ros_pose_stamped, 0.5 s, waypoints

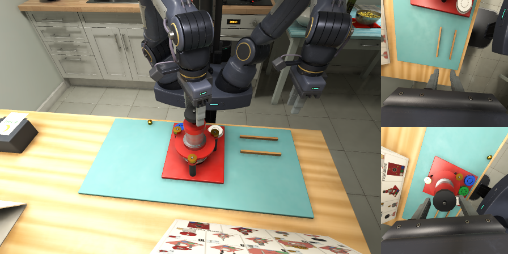R 487 7 1093, 0 0 -100, -87 -49 0, 70. L 407 296 1070, 0 0 -100, -100 -9 0, 28. Base. Camera 912 59 1495, -67 -10 -73, -12 99 -3
right_pose: {position: {x: 0.4871, y: 0.0071, z: 1.0934}, orientation: {x: -0.863, y: 0.505, z: 0.002, w: 0.001}}
right_gripper: {position: 0.0701}
left_pose: {position: {x: 0.4074, y: 0.2964, z: 1.0703}, orientation: {x: 0.739, y: -0.674, z: 0.000, w: 0.001}}
left_gripper: {position: 0.0278}
base: {forward: 0.0000, left: 0.0000, turn_left: 0.000}

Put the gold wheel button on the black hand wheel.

right_pose: {position: {x: 0.4489, y: -0.0441, z: 1.1195}, orientation: {x: -0.890, y: 0.456, z: 0.000, w: 0.001}}
right_gripper: {position: 0.0341}
left_pose: {position: {x: 0.4072, y: 0.2963, z: 1.0703}, orientation: {x: 0.739, y: -0.674, z: 0.000, w: 0.001}}
base: {forward: -0.0001, left: -0.0001, turn_left: 0.000}
